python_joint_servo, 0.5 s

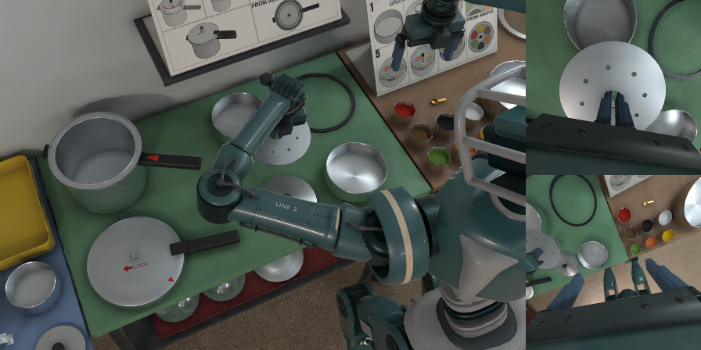R joints 129 10 -98 79 128 -97 68, 417 6 365, 0 0 -100, 0 -100 0, 110. L joints 101 65 -102 110 -95 81 46, 460 316 134, 17 4 -98, 0 -100 -4, 8. Torso joints 378. Base. Camera -333 556 1307, 50 -13 -86, -25 -97 0
right.servo_j([2.254, 0.174, -1.716, 1.372, 2.233, -1.689, 1.189])
right.gripper.move(0.110)
left.servo_j([1.766, 1.140, -1.788, 1.926, -1.666, 1.412, 0.794])
left.gripper.move(0.008)
torso.move(0.378)
base.move(0.000, 0.000, 0.000)

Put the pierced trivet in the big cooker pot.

left.servo_j([1.849, 1.408, -1.706, 1.889, -1.580, 1.606, 0.605])
left.gripper.move(0.012)
